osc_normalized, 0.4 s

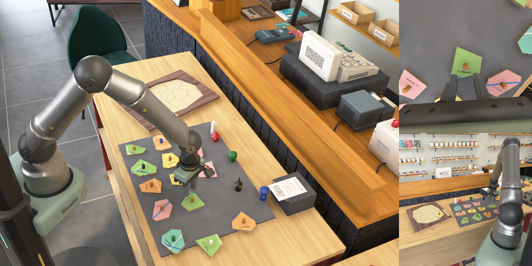R 270 -433 72, 0 1 -100, -99 12 0, 30. Base. Camera -535 -923 1134, 66 37 -65, 50 -87 1

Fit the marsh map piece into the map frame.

[-0.009, -0.024, -0.050, -0.001, 0.013, -0.014, 0.45, 0.000, 0.000, 0.000]
